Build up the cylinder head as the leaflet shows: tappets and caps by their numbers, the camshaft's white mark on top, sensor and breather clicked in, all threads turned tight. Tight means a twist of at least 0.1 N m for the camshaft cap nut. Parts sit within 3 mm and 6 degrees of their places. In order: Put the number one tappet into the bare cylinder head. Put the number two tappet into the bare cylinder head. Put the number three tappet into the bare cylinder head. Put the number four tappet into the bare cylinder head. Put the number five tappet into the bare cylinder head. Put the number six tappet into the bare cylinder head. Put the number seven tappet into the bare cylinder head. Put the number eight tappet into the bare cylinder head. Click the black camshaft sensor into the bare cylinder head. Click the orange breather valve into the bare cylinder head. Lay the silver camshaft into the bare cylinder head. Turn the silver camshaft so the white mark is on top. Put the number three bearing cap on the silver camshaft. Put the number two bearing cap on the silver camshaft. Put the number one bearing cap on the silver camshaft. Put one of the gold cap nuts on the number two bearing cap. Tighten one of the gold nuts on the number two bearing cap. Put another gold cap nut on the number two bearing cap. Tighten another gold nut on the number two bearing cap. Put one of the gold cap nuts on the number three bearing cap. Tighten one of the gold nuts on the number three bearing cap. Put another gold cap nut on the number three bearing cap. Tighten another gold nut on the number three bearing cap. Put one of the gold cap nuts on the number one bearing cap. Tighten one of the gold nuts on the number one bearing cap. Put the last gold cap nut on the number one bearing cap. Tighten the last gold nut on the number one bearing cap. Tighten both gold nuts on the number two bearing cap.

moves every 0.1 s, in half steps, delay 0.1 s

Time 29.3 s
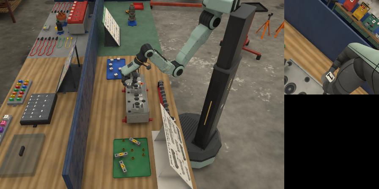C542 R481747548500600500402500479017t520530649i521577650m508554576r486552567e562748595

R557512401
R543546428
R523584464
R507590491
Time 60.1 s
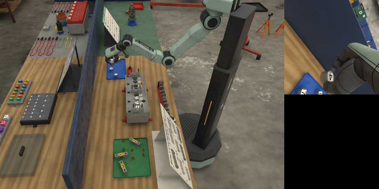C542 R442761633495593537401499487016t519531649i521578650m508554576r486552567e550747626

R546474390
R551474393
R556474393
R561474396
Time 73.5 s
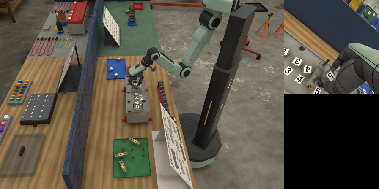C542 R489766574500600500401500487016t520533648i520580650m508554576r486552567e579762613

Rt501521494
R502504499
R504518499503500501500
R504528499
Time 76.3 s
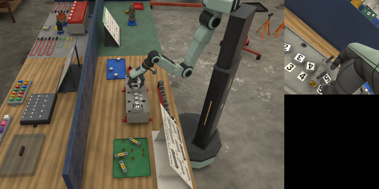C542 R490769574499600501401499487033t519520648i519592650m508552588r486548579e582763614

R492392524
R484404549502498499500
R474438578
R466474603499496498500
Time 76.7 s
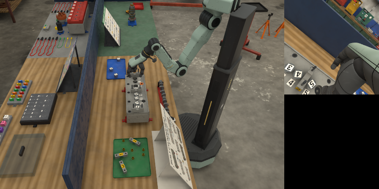C542 R489747579498600501401498487034t519520648i519593650m508552590r486548579e569757610

R464502614
R464518614
R465530612500498500500
R467536609
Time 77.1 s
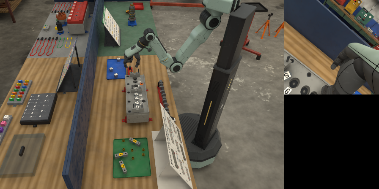C542 R481746603499600500401499485034t519520648i519593650m508552590r486548579e563756622

R467536609
R467536609
R467536609501498502500
R466536607
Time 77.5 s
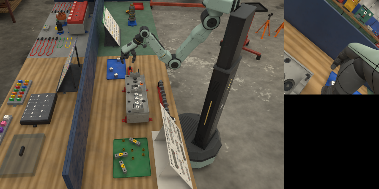C542 R473754627500600500401500483034t519520648i519593650m508552590r486548579e564756634

R466536607
R466538607500500500500
R467538609
R465536610503498501500
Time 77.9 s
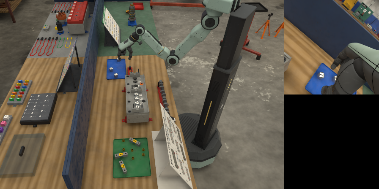C542 R465762651500600500402500482034t519520648i519593650m508552590r486548579e562754644

R464536608
R464536608
R466536607501498502500
R465538605
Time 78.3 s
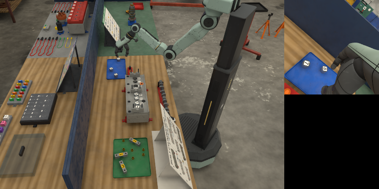C542 R457771675500600500402500481034t519520648i519593650m508552590r486548579e558749655

R467540598
R470540590
R475538576
R479538564503498501500
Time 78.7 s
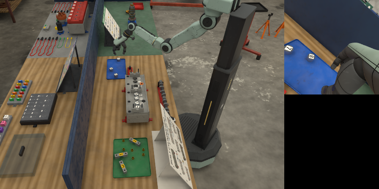C542 R450780697500600499402500480034t519520648i519593650m508552590r486548579e552740667

R480538555
R482538548
R488542535
R490538519
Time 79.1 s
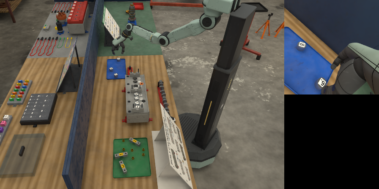C542 R446788711500600500402500479034t519520648i519593650m508552590r486548579e547730675

R493520505
R497504499
hold
R499500498500498500500
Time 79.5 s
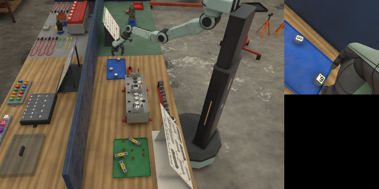C542 R445793713500600500402500479034t519520648i519593650m508552590r486548579e545726677

hold
hold
R505518490t500503500i500497500
R508534482t500506500i500495500
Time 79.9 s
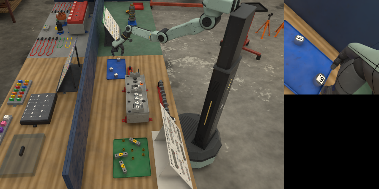C542 R445793713500600500402500478034t519520648i519593650m508552590r486548579e545726677

R507542485i500495500
R502536493t500504500i500495500
R499524498t500503500i500495500
Rt500503500i500495500
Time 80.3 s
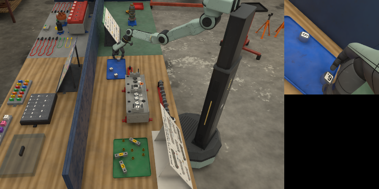C542 R446801710500600500402500478026t520525648i520588650m508552590r486548579e546728676

Rt500503500i501495500
Rt500503500i501495500
Rt500504500i501495500
Ri500495500
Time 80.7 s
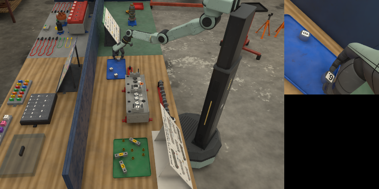C542 R446802710500600500402500478020t520528649i520582650m508552590r486548579e545727676

Rt500499500i500495500
Rt500507499i500492498m500500499r500500499
R502498499t501516496i502485495m500500496r500500497
R502484499t502525494i503479493r500500496
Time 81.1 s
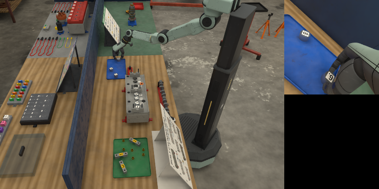C542 R446802710500600500402500478018t520528649i520579650m508552590r486548579e545727676

R500470500m500500496
R500460500t502524493m500500496r500500497
R499454498i504479493m500500496r500500497
R500440494m500500496r500500497
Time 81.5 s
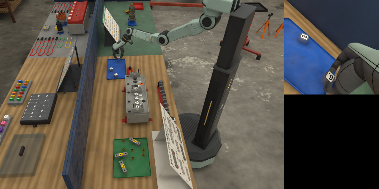C542 R446797710500600500402500478015t520531649i520578650m508552585r486548575e547729675

R501430485t502522494i504478493m500500496r500501497
R502424465m500500496r500501497
R503422445
R505428423m500501497r500501497
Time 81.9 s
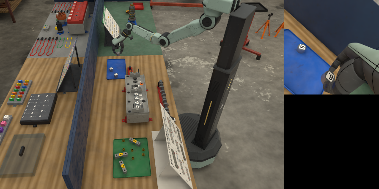C542 R446782706500600500402500478015t520531648i522578650m508552580r486549571e548733672

R504438404
R507452395
R507462388m500501499r500502499
R508468386
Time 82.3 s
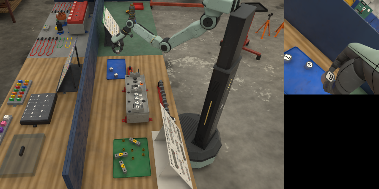C542 R448768687499600501402500478015t520531648i522578650m508553577r486550569e550740663

R510472385
R514474385
R519474388
R525474390
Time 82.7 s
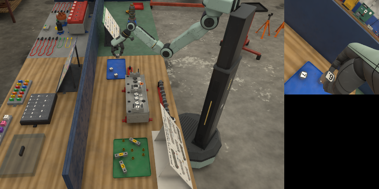C542 R450762662499600501402500478016t520531648i522578650m508554576r486552568e552745650

R529474391
R536472392
R541474393
R546472395
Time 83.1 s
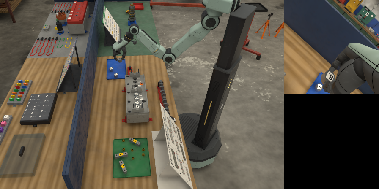C542 R457756638499600501402500478016t520531648i522578650m508554576r486552568e555750639

R551474397
R557474401
R559476403
R562478404
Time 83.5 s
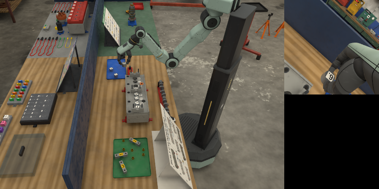C542 R469750615499600500402499478016t520531648i522578650m508554576r486552568e559753629

R562482404
R562494404
R560510404
R545546432
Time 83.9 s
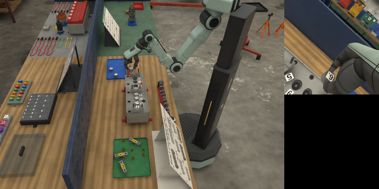C542 R482747594499600500402499478016t520531648i522578650m508554576r486552568e564756618

R521584466
R505590492
R501568502t503522494r500500499
R499538503
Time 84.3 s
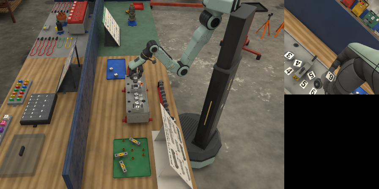C542 R489761584500600501402500478016t520531648i522578650m508554576r486552568e577762617

hold
R500502500
hold
hold
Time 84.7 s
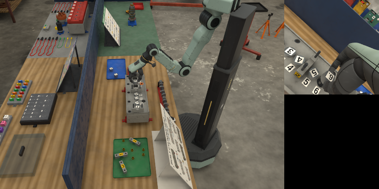C542 R489766584500600500402500478016t520531648i522578650m508554576r486552567e580763618

R501508502
R503522501
R503528501
R502526499
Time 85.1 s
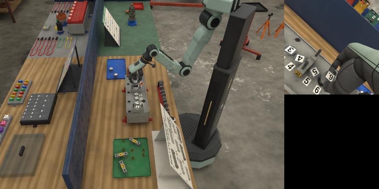C542 R489769584500600500402500478016t520531648i522578650m508554576r486552567e582764619

R502522499
R500518500
hold
R500504500
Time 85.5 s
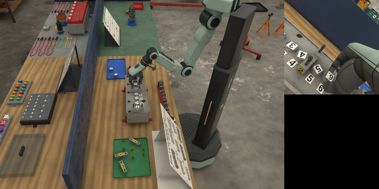C542 R489774584500600500402500478016t520531648i522578650m508554576r486552567e585765620

hold
hold
R501498502501502502500t503520495i502480494
Rt501509498i500491498
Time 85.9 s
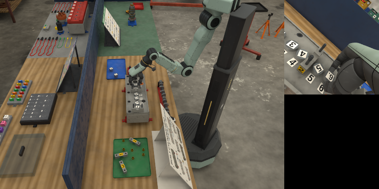C542 R489774584500600500402500478016t520531648i522578650m508554576r486552567e585765620

R500500500500500500500t499500500i501500500
R500500500499496498500t499499500i501500500
R500500500500498500500i501501500
Rt500499500
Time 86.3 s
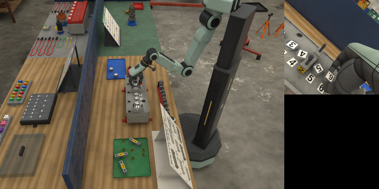C542 R489774584500600500403500478019t520530649i522580650m508554576r486552567e585765620

R502498499500502500500t500499500i500501500
Rt500494500i499506500m500499502r500499502
R500500500t500492500i499509500m500499506r500498506
Ri498509500m500498509r500499507
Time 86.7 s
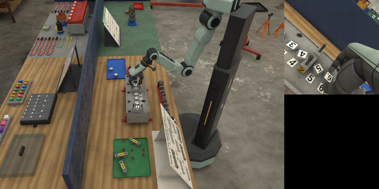C542 R489774584499600500402499479021t520528649i521582650m508554576r486552567e585765620

Rm500499509r500499506
Rt499499500m500500507r500499506
R500490500r500498505
R501468502t500498500i500503500m499500503r500499504
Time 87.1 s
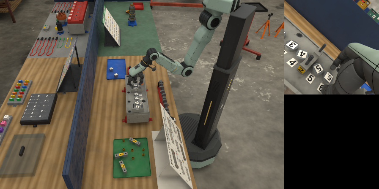C542 R489774584499600500402500479031t520521649i520591650m508552587r486550575e585765620

R500438500t500498500
R500406500r500500501
R485398510r500500501
R454416530
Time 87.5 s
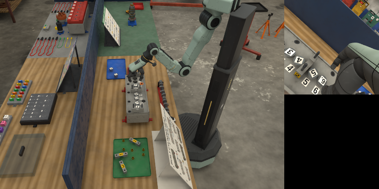C542 R489761584499600500402499479034t519520649i520593650m507552590r486548579e578762617

R425448550
R408484563
R405510570
R407520576
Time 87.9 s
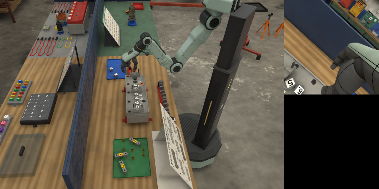C542 R475750594500600500402500478034t519519649i520593650m507552590r486548580e561754618

R416524583
R427526594
R440528602
R454526610
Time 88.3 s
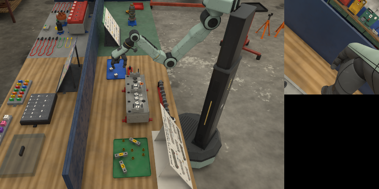C542 R456754612501600500402501478034t519519649i520593650m507552590r486548580e553749627

R466530613
R476538612
R483556603
R486578587
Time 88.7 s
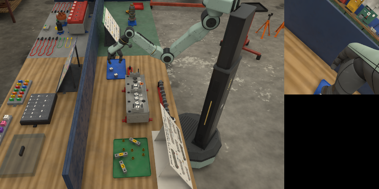C542 R447761636500600500402500478034t519519649i520593650m507552590r486548580e550746639

R491598566500500500500
R495610543
R498604522
R499582509
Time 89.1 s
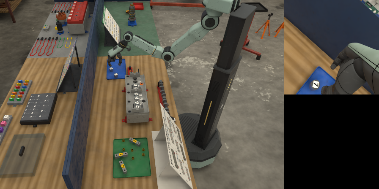C542 R445781651501600499402501478034t519519649i520593650m507552590r486548580e553748645

R501552502
R501522497
R501506497
hold
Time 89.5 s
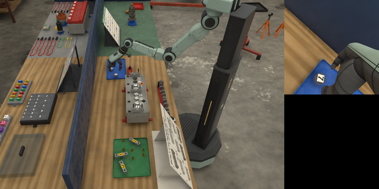C542 R445793653500600500402500478034t519519649i520593650m507552590r486548580e556750645

hold
R502508493t500503500i500496500
R504520488t500502500i500497500
R505530485t501510499i501490499m500500498r500500498
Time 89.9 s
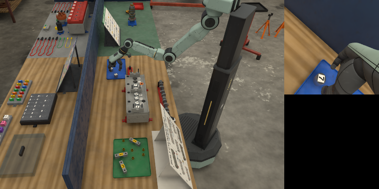C542 R445794652500600500402500478034t519520649i520593650m507552590r486548580e556750644

R504534488t500502500i500497500m500501500r501500500
R502530495t500503500i500495499r501500500
R500524500t499499500i499501500r500500501
R500512500m500500501
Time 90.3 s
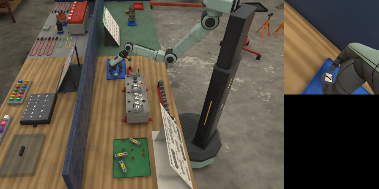C542 R446801650500600500402500478026t520525648i520587650m508553589r487548579e558752643

R500502500
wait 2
R500500500t500503500i500497500
R500500500500498500500t500504500i500495500
hold
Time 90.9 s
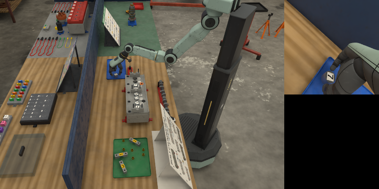C542 R446802650500600500402500478026t519525648i520587650m508552590r487548580e558752643

R500500500500502500500t500503500i500495500
R500500500500502500500t500503500i500495500
R500500500500498500500i500495500
Rt500503500i501495500
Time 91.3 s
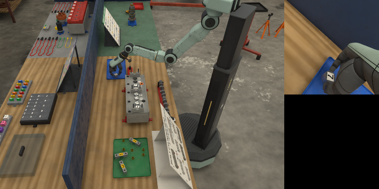C542 R446802650500600500402500478019t519529648i520582650m508552590r487548580e558752643

R500498500500502500500i500495499
R500484500t501512497i502487496m500500497r500500497
R502470499t502521494i503480493m500500496r500500496
R500460500t502523493i503479493
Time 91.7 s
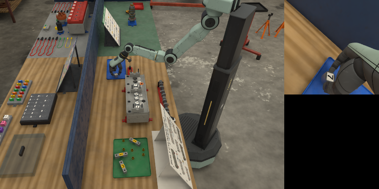C542 R446801650500600500402500478017t520530649i520579650m508552589r487549579e558752643

R500456500t502523494m500500496r500500497
R499444498m500500496r500500497
R502432493r500500497
R504416477m500500496r500500497
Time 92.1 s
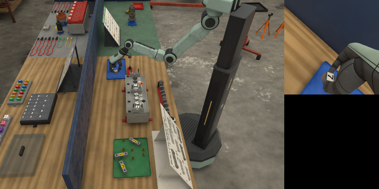C542 R446791649500600500402500479015t520531648i520578650m508553584r487549575e557751643

R508406459m500500496r500501497
R512412436
R514424420m500500497r500501497
R520438407m500501497r500501497
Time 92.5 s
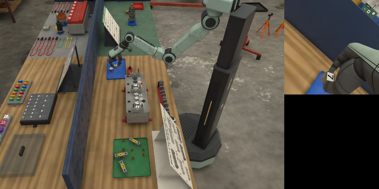C542 R447772641499600500402500479015t520531648i520578650m508553579r487549571e554749640

R526448400
R538454404
R549454411m500501499r500502499
R564454420
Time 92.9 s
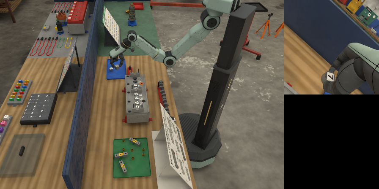C542 R453760620499600500402500479016t520531648i520578650m508554576r487550568e554750631

R576454430
R588456443
R593464452
R594484456
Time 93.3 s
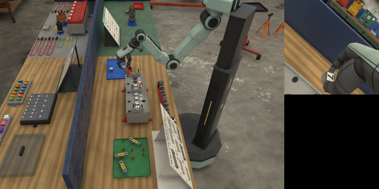C542 R470750605499600500402499479016t520531648i520578650m508555576r487552567e559753624

R588514460
R557558474
R522590490
R504584500
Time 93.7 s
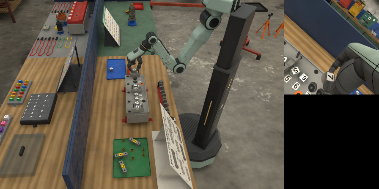C542 R487753597499600500402499479016t520531648i520578650m508554576r487552567e572760621

R499556503
R500528500
hold
hold
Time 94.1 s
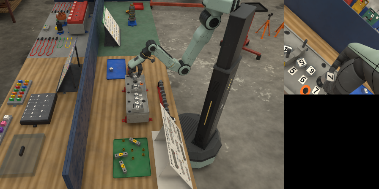C542 R488766597500600500402500479016t520531648i520578650m508554576r487552567e581764623

hold
R498514501
R500528500501500497500
R502532499
